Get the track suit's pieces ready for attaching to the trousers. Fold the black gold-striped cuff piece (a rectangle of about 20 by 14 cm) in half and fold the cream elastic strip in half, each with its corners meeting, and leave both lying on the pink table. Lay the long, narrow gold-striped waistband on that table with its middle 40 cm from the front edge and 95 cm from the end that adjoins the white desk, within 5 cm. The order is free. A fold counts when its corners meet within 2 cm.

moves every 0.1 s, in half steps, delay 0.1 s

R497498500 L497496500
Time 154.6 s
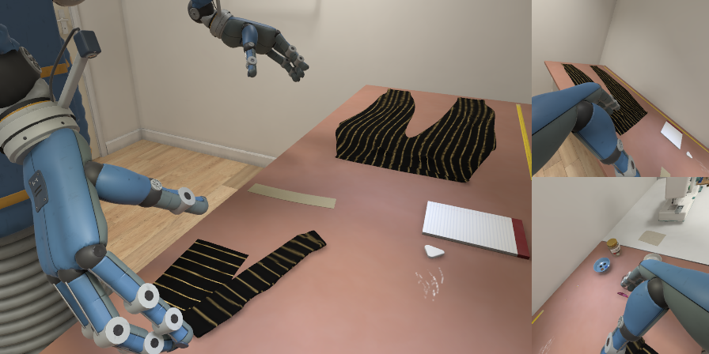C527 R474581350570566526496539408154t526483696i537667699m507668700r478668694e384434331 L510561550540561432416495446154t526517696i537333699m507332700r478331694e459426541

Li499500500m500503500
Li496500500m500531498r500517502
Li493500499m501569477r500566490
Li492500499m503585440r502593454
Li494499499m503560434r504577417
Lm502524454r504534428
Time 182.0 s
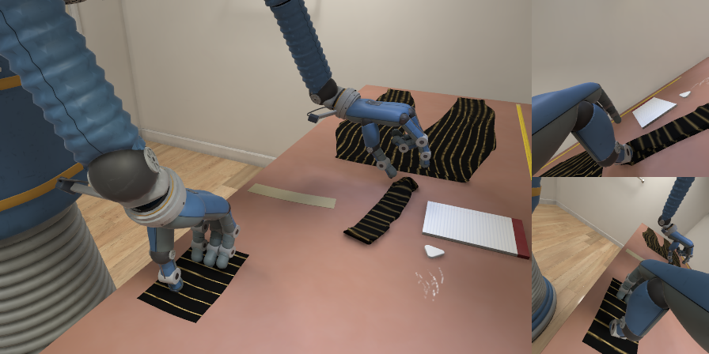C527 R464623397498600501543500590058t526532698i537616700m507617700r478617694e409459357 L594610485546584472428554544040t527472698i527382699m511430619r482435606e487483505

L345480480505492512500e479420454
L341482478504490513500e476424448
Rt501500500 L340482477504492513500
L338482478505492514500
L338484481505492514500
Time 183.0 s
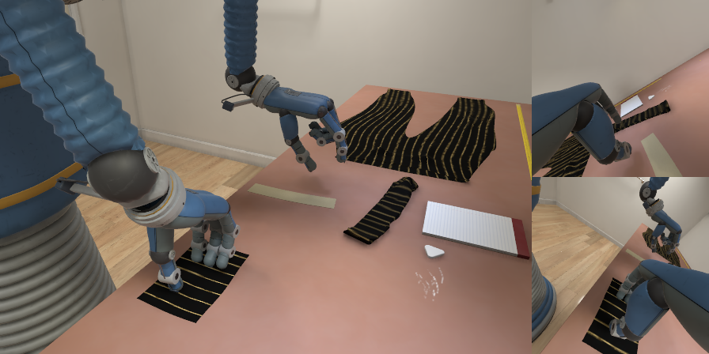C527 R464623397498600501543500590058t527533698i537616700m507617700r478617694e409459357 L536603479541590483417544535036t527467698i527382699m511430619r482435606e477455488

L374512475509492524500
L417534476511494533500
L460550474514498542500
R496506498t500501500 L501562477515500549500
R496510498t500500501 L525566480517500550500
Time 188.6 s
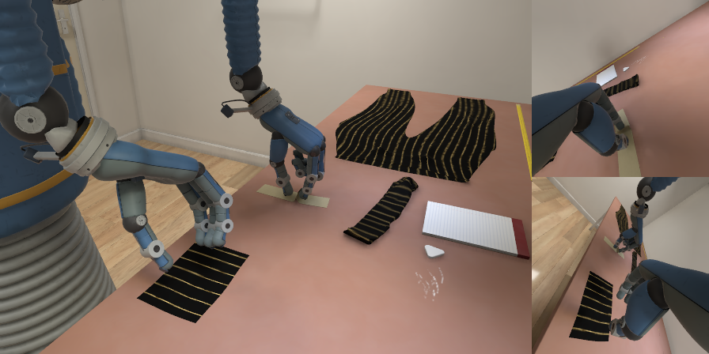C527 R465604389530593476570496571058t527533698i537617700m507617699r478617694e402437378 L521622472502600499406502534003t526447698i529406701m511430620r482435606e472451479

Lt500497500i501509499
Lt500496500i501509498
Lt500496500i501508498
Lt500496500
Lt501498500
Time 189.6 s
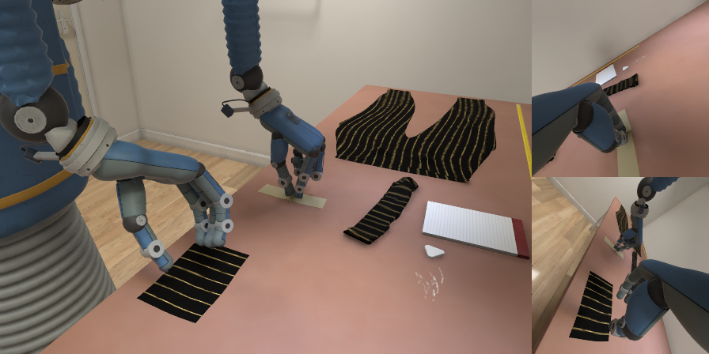C527 R465604389530593476570496571058t527533698i537617700m507617699r478617694e402437378 L521622472501600499406501534000t526442698i531417700m511430615r482435602e472451479

Lm500500495r500499495
Lm500500495r500499496
Lm500500495r500499496
Lm500500495r500499496
Lm500499496r500499497
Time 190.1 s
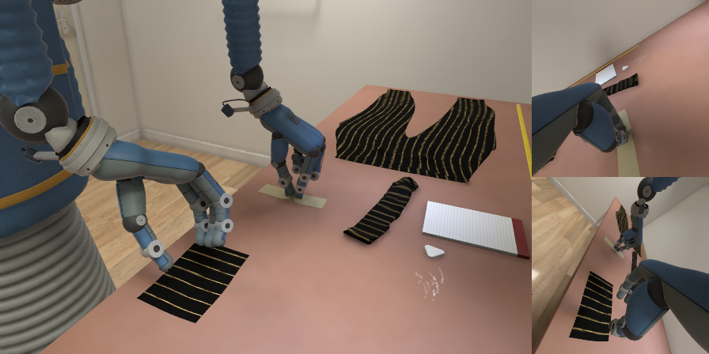C527 R464604389530593476570496571058t527533698i537617700m507617699r478617694e402437378 L521623473500600500406501534000t527441698i532416701m511430607r482434595e472451479

Lm500499497r499498498
Lm500498498r499498498
hold
Lm500499499r500499499
hold
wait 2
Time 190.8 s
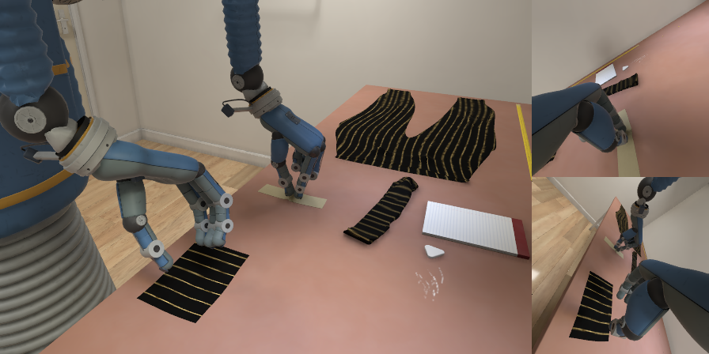C527 R465604389530593476570496571058t527533698i537617700m507617699r478617694e402437378 L521623473500600500406501534000t527441698i532416701m511428601r481431590e472451479

hold
hold
hold
hold
hold
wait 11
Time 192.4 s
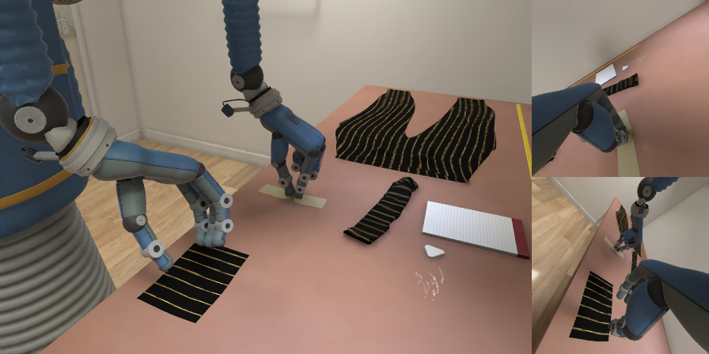C527 R465604389530593476570496571058t527533698i537617700m507617699r478617694e402437378 L521623473500600500406501534000t527441698i532416701m511428601r481431590e472451479

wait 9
L496492498497500494500
L500470497496500490500e496494496
L507442493492500483500e489476500
L517412489491500478500e480458502
L520398487488500475500e478452509
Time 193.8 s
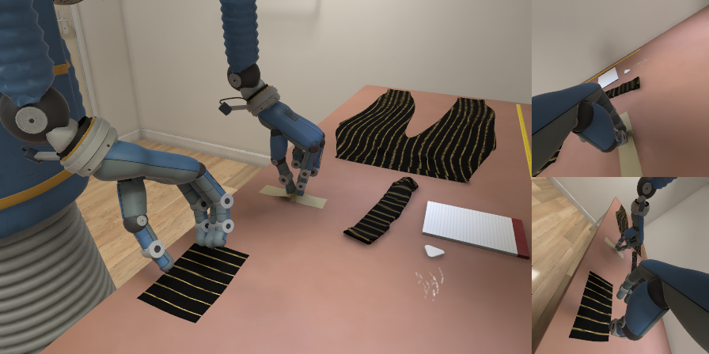C527 R465604389529593476570496571058t527533698i537617700m507617699r478617694e402436378 L522619472506600497406506534000t527441698i532417700m511428601r481431590e472449479

L523396487487500474500e478454512
L525400488486500470500
L525404488483500464500
L525408488480500461500
L519416488480500461500
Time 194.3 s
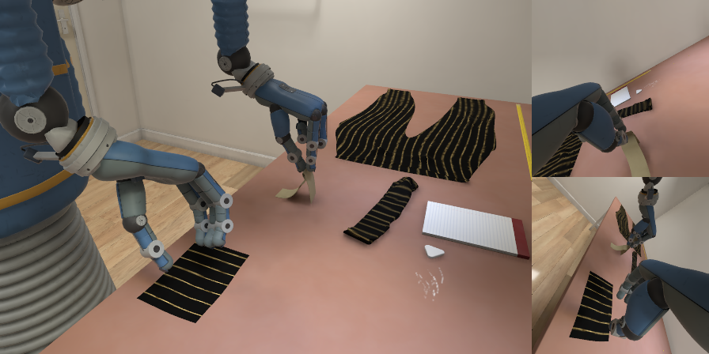C527 R465604389529593476570496571058t527533698i537617700m507617699r478617694e402436378 L527600469525596489409527532000t527441698i532417700m511428601r481431590e467440480

L503442497481500465500
L483472505484500471500
L461504517487502477500
L445526523489502480500
L438540527492502483500
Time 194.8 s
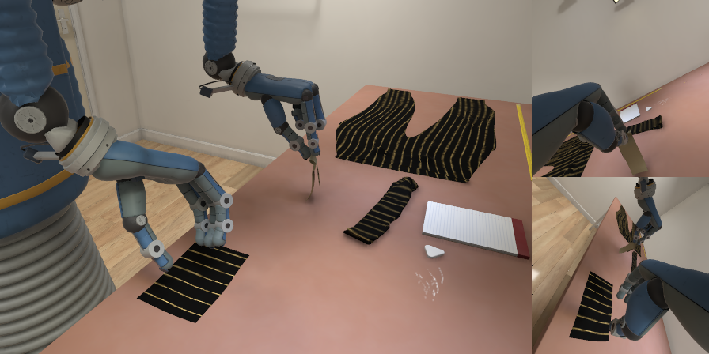C527 R465604389530593476570496571058t527533698i537617700m507617699r478617694e402436378 L528591469544588480417548529000t527442698i532417700m511428601r481431590e470443483

L432546530492500486500
L432552530493500487500
L429554533493500490500
L429558533495500491500
L428560531495500491500
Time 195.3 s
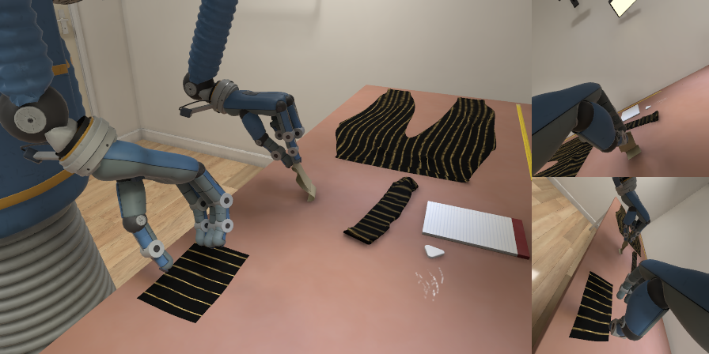C527 R465604389530593476570496571058t527533698i537617700m507617699r478617694e402436378 L516600475552582476422557527000t527442698i532417700m511428601r481431590e479463486

L430562530495500491500
L430560530495500491500
L432556530495502491500
L437550529
L445540526496502496500
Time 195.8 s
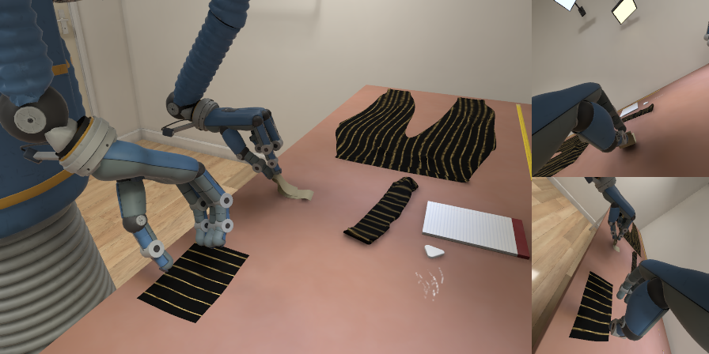C527 R465604389530593476570496571058t527533698i537617700m507617699r478617694e402436378 L504611480557578474426562525000t527442698i532417700m511428601r481431590e485486489

L452532522497500497500e512568563
L458524517497500497500e516550614
L461520517497500497500e515542660
L464518517497502497500e509536663
L474510513497502497500e502528623
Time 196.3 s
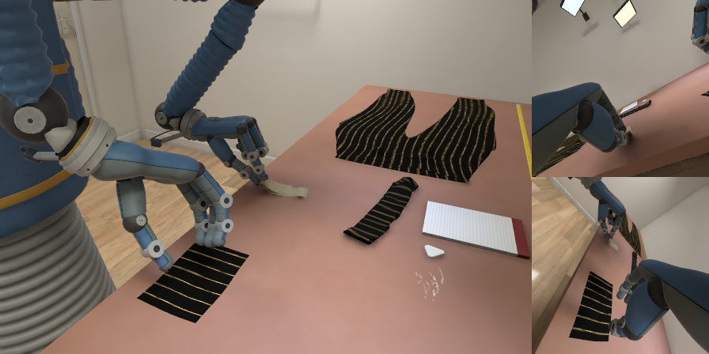C527 R465604389530593477570495571058t527533698i537617700m507617699r478617694e402437378 L496617484559576474427564524000t527442698i532417700m511428601r481431590e487501502

L484504506
hold
hold
hold
L497496500499502501500
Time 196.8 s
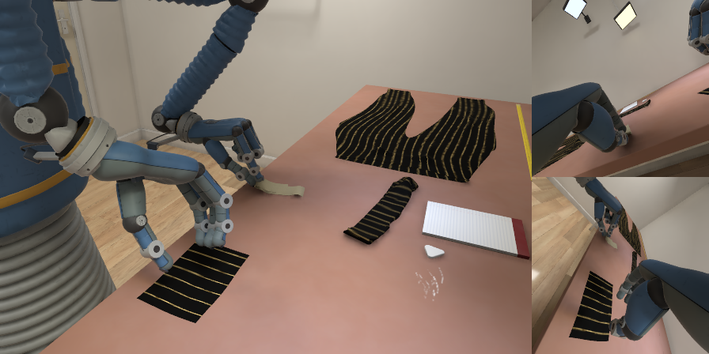C527 R465604389530593476570496571058t527533698i537617700m507617699r478617694e403437377 L493619485560575473428566523000t527442698i532417700m511428601r481431590e488505517

hold
hold
hold
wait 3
L497496500
hold
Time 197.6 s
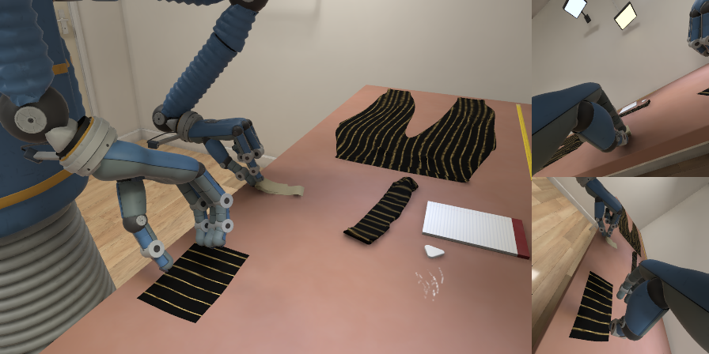C527 R465604389530593476570496571058t527533698i537617700m507617699r478617694e403437378 L493618485559575472428565524000t527442698i532417700m511428601r481431590e488505517

hold
hold
hold
hold
hold
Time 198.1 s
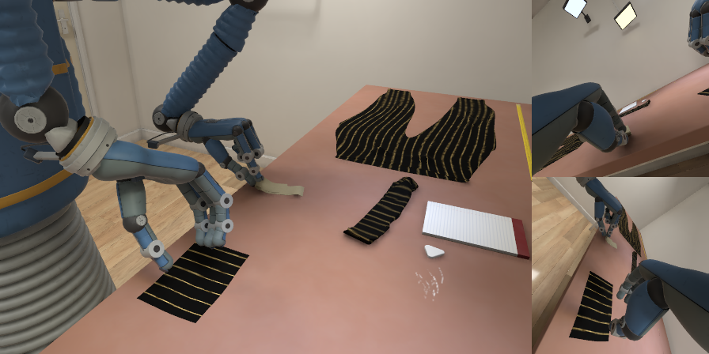C527 R465604389530593476570496571058t527533698i537617700m507617699r478617694e403437378 L493618485559576472428565524000t527442698i532417700m511428601r481431590e488505517

Lt501481494
hold
hold
hold
hold
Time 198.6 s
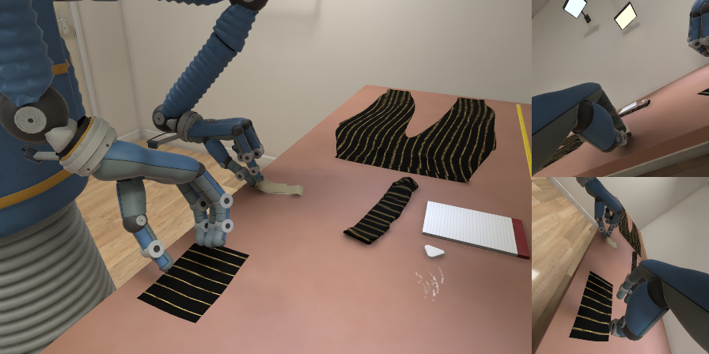C527 R465604389530593476570496571058t527533698i537617700m507617699r478617694e403437378 L493618485559575472428565524000t527442698i532417700m511428601r481431590e488505517

hold
hold
hold
hold
hold
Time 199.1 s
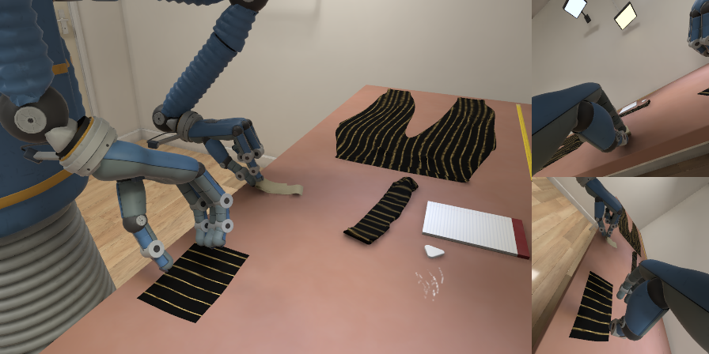C527 R465604389530593476570496571058t527533698i537617700m507617699r478617694e403437378 L493618485559576472428565524000t527442698i532417700m511428601r481431590e488505517

hold
hold
hold
hold
hold
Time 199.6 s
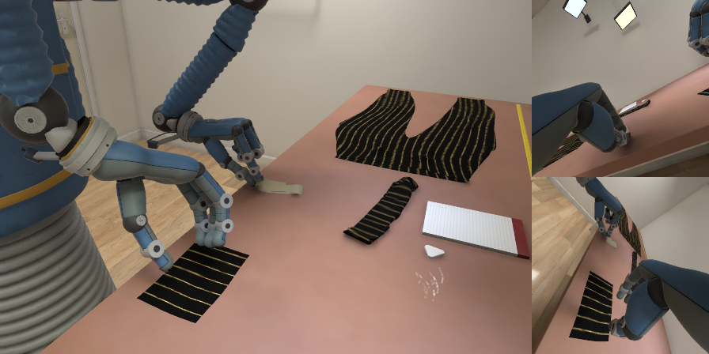C527 R465604389530593476570496571058t527533698i537617700m507617699r478617694e403437378 L493618485559576472428565524000t527442699i532417700m511428601r481431590e488505517

hold
hold
hold
hold
hold
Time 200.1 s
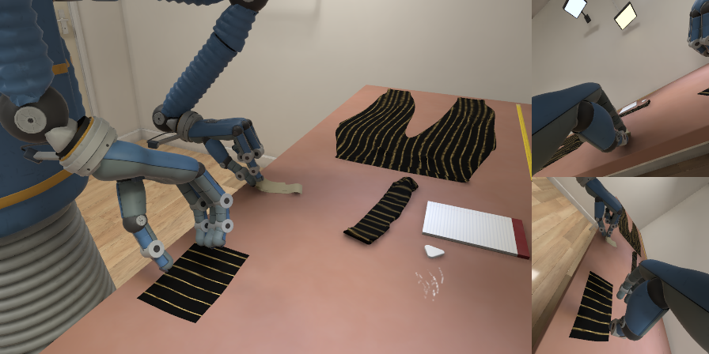C527 R465604389530593476570496571058t527533698i537617700m507617699r478617694e403437378 L493618485559576472428565524000t527442699i532417700m511428601r481431590e488505517

hold
hold
hold
hold
hold
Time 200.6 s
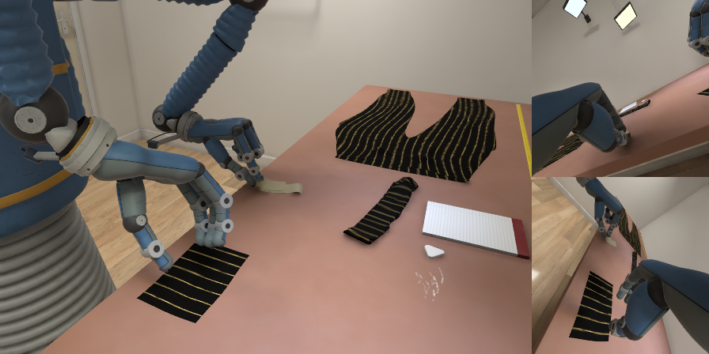C527 R465604389530593476570496571058t527533698i537617700m507617699r478617694e403437378 L493618485559576472428565524000t527442699i532417700m511428601r481431590e488505517

hold
hold
hold
hold
hold
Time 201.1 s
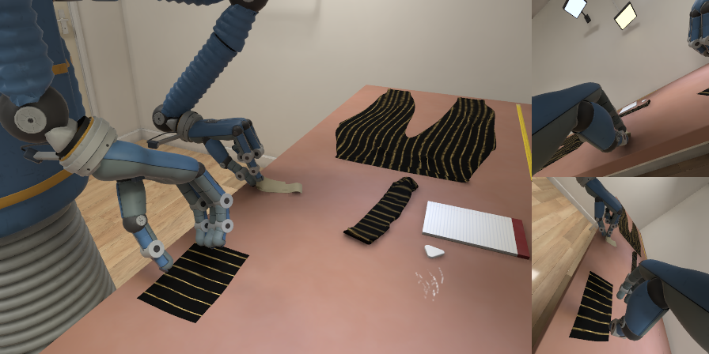C527 R465604389530593476570496571058t527533698i537617700m507617699r478617694e403437378 L493618485559576472428565524000t527442699i532417700m511428601r481431590e488505517

hold
hold
hold
hold
hold
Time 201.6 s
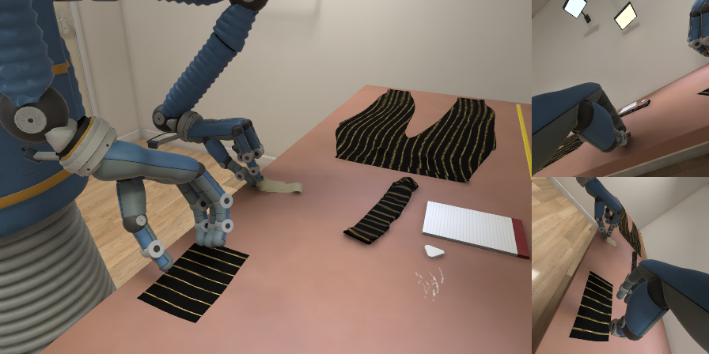C527 R465604389530593476570496571058t527533698i537617700m507617699r478617694e403437378 L493618485559575472428565524000t527442699i532417700m511428601r481431590e488505517

hold
hold
hold
hold
hold
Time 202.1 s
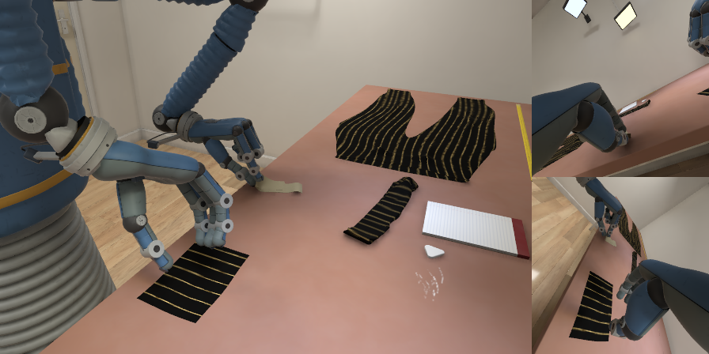C527 R465604389530593476570496571058t527533698i537617700m507617699r478617694e403437378 L493618485559575472428565524000t527442699i532417700m511428601r481431590e488505517

hold
hold
hold
hold
hold
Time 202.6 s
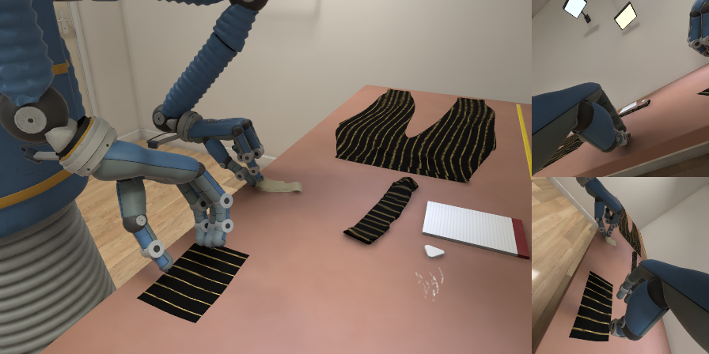C527 R465604389530593476570496571058t527533698i537617700m507617699r478617694e403437378 L493618485559576472428565524000t527442699i532417700m511428601r481431590e488505517

hold
hold
hold
hold
L507488499497496500500e502482534
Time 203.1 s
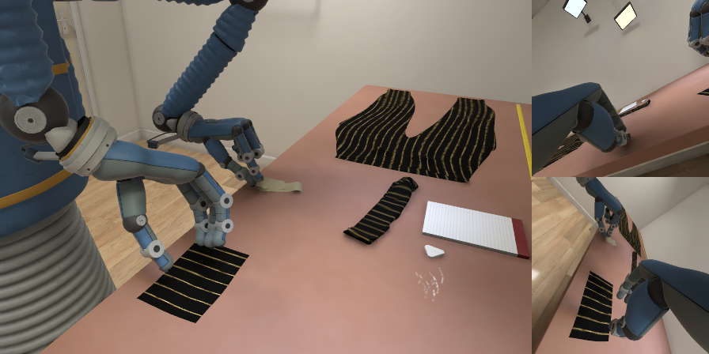C527 R465604389530593476570496571058t527533698i537617700m507617699r478617694e403437378 L493618485559576472428565524000t527442699i532417700m511428601r481431590e488505517

L520476498494492503500e498468562
L534464498491486505500e494450593
L543458499490484507500e490440604
L547452498487484507500e488436593
L548452499486484508500
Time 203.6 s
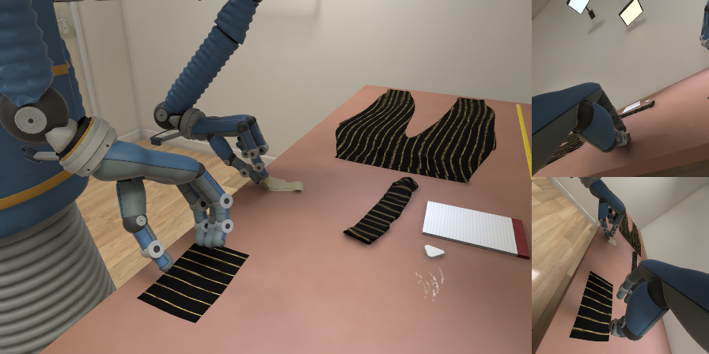C527 R465604389530593476570496571058t527533698i537617700m507617699r478617694e402437378 L497615485559576473426564517000t527442699i532417700m511428601r481431590e487500528

L548452499484488506500
L550452498483490505500
L550452498483492505500
L551454499483492505500
L550460500486492505500
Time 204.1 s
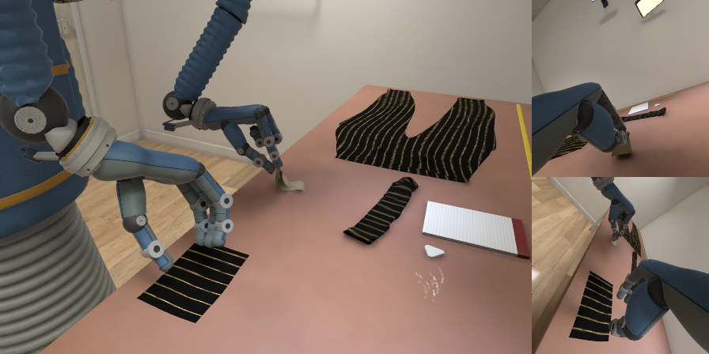C527 R465604389530593476570496571058t527533698i537617700m507617699r478617694e402437377 L506608485558576471422562506000t527442699i532417700m511428601r481431590e485488539

L545468499490494504500
L543476499
L541482497
L538486497499498501500
L534488498
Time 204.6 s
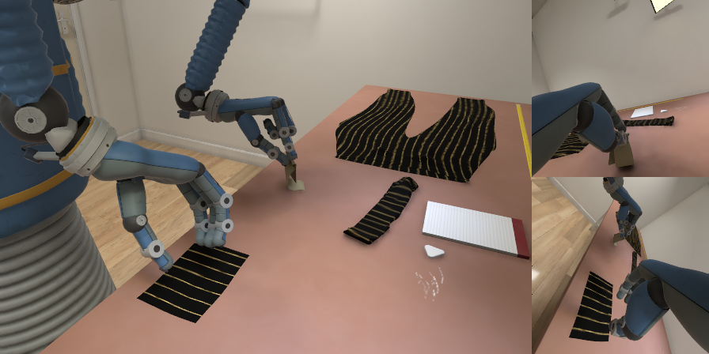C527 R465604389530593476570496571058t527533698i537617700m507617699r478617694e402437377 L516602484557575467420559498000t527442699i532417700m511428601r481431590e482479544

L526490498
hold
hold
hold
hold
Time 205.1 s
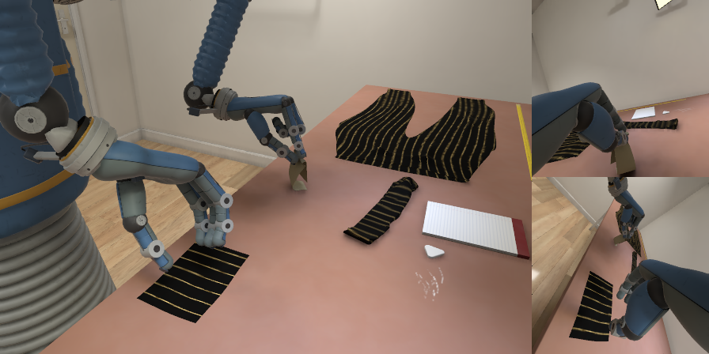C527 R465604389530593476570496571058t527533698i537617700m507617699r478617694e402437378 L521601484556576467419559497000t527442699i532417700m511428601r481431590e482476545

hold
hold
hold
hold
hold
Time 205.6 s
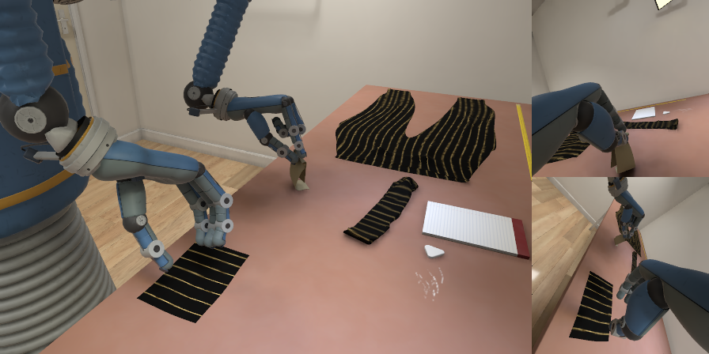C527 R465604389530593476570496571058t527533698i537617700m507617699r478617694e402437378 L521601484556576467419559497000t527442698i532417700m511428601r481431590e482476544

hold
hold
hold
hold
hold
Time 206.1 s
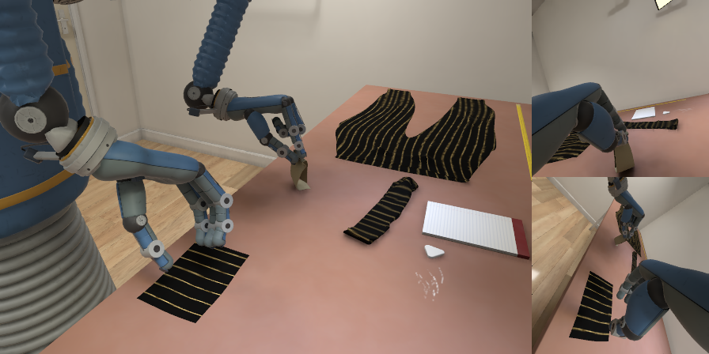C527 R465604389530593476570496571058t527533698i537617700m507617699r478617694e402437378 L521601484556576467419559497000t527442698i532417700m511428601r481431590e482476544

hold
hold
hold
hold
hold
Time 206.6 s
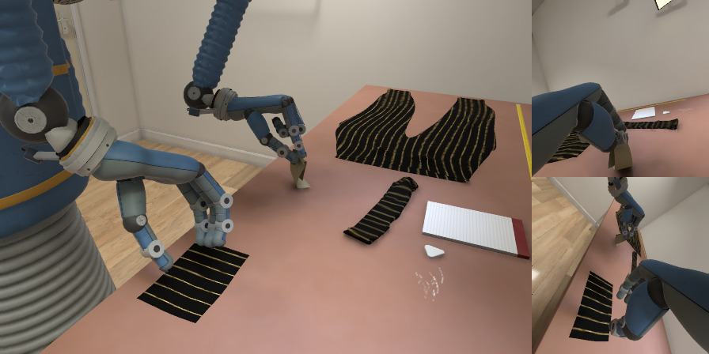C527 R465604389530593476570496571058t527533698i537617700m507617699r478617694e402437378 L521601484556576467419559497000t527442698i532417700m511428601r481431590e482476544

hold
hold
hold
hold
hold
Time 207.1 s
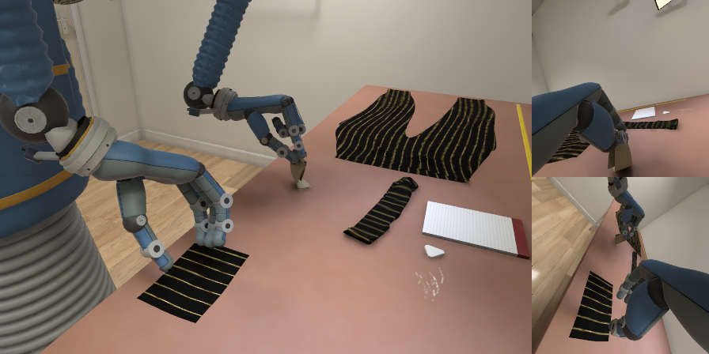C527 R465604389530593476570496571058t527533698i537617700m507617699r478617694e402437378 L521601484556576467419559497000t527442698i532417700m511428601r481431590e482476544

hold
hold
hold
hold
hold
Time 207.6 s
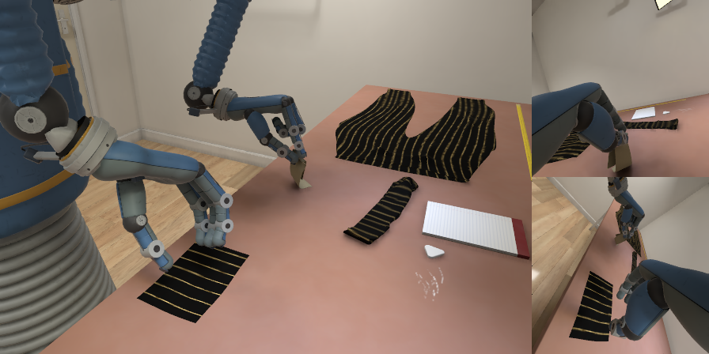C527 R465604389530593476570496571058t527533698i537617700m507617699r478617694e402437378 L521601484556576467419559497000t527442698i532417700m511428601r481431590e482476544

hold
hold
hold
hold
hold
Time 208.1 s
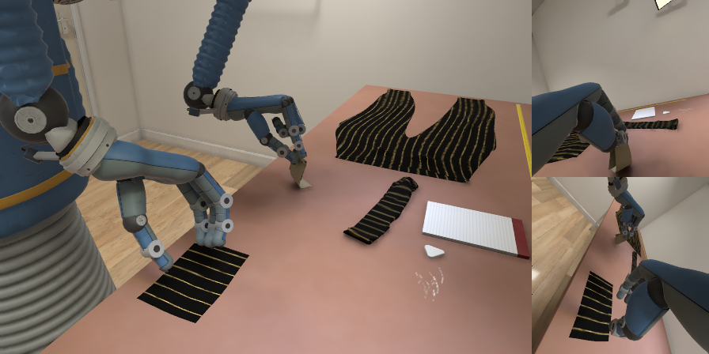C527 R465604389530593476570496571058t527533698i537617700m507617699r478617694e402437378 L521601484556576467419559497000t527442698i532417700m511428601r481431590e482476544

hold
hold
hold
hold
hold
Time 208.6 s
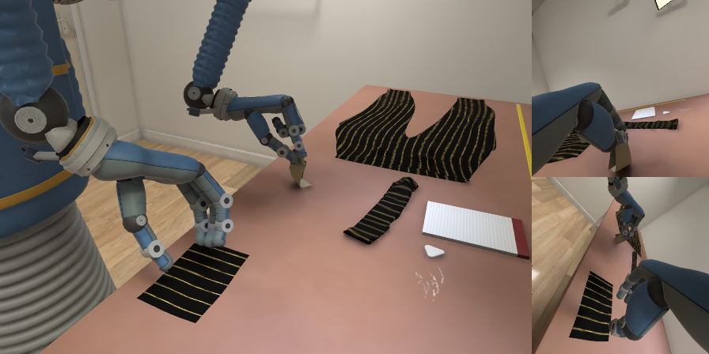C527 R465604389530593476570496571058t527533698i537617700m507617699r478617694e402437378 L521601484556576467419559497000t527442698i532417700m511428601r481431590e482476544

hold
hold
hold
hold
hold
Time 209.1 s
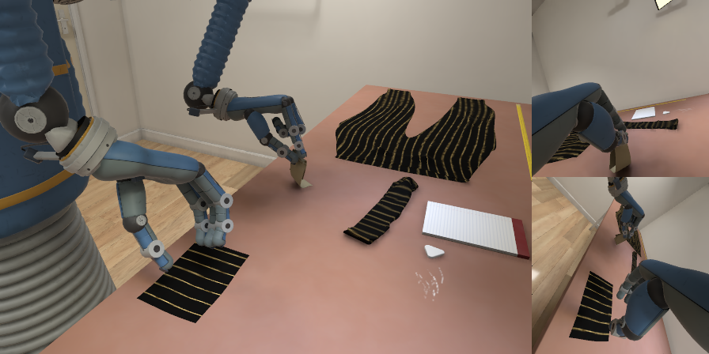C527 R465604389530593476570496571058t527533698i537617700m507617699r478617694e402437378 L521601484556576467419559497000t527442698i532417700m511428601r481431590e482476544

hold
hold
hold
hold
hold
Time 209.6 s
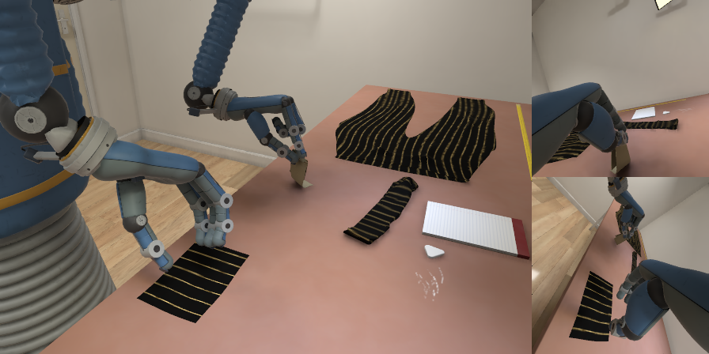C527 R465604389530593476570496571058t527533698i537617700m507617699r478617694e402437378 L521601484556576467419559497000t527442698i532417700m511428601r481431590e482476544

hold
hold
hold
hold
hold
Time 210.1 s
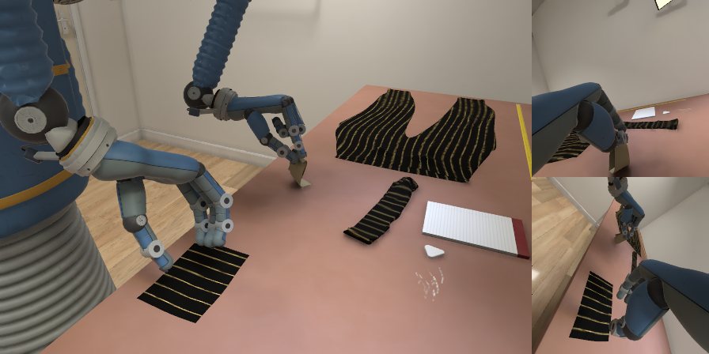C527 R465604389530593476570496571058t527533698i537617700m507617699r478617694e402437378 L521601484556576467419559497000t527442698i532417700m511428601r481431590e482476544

hold
hold
hold
hold
hold
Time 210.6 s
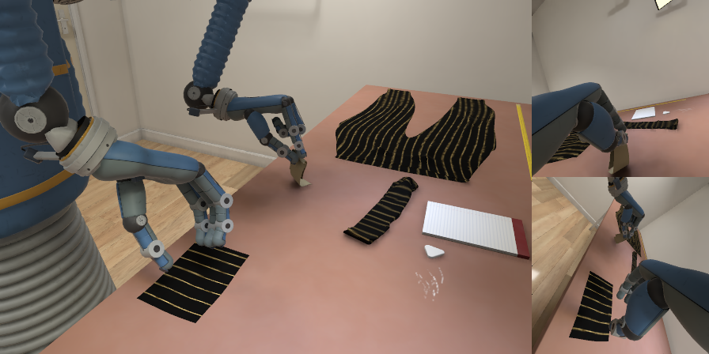C527 R465604389530593476570496571058t527533698i537617700m507617699r478617694e402437378 L521601484556576467419559497000t527441698i532417700m511428601r481431590e482476544

hold
hold
hold
hold
hold
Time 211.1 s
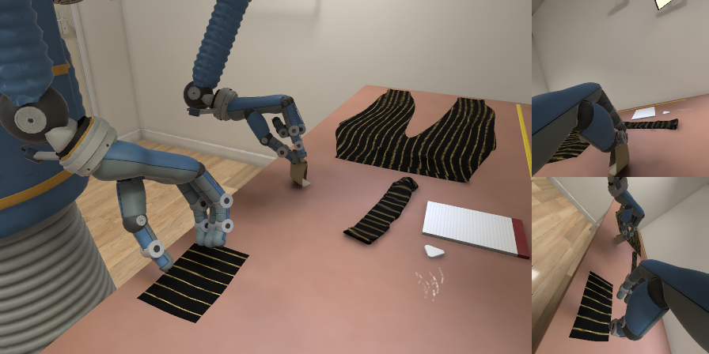C527 R465604389530593476570496571058t527533698i537617700m507617699r478617694e402437378 L521601484556576467419559497000t526441698i532417700m511428601r481431590e482476544

hold
hold
hold
hold
hold
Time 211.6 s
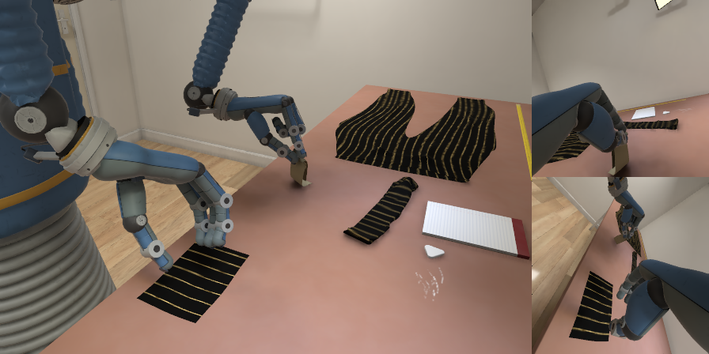C527 R465604389530593476570496571058t527533698i537617700m507617699r478617694e402437378 L521601484556576467419559497000t526441698i532417700m511428601r481431590e482476544

hold
hold
hold
hold
hold
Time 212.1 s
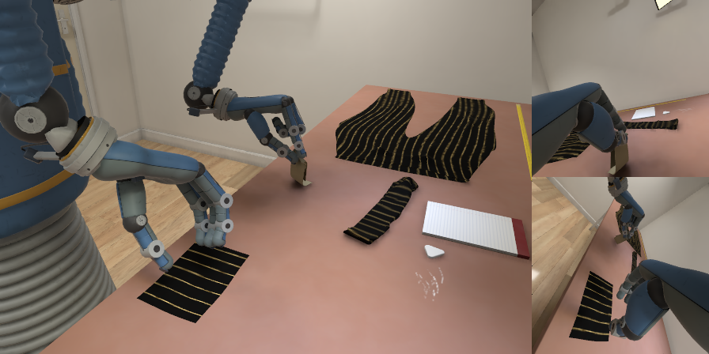C527 R465604389530593476570496571058t527533698i537617700m507617699r478617694e402437378 L521601484556576467419559497000t526441698i532417700m511428601r481431590e482476544

hold
L500498503497502500500t502484495i502517494
L507498507491504503500t502487496i501514495
L515502516484508504500t502489497i501512496
L525502524476512506500t502490498i501510497
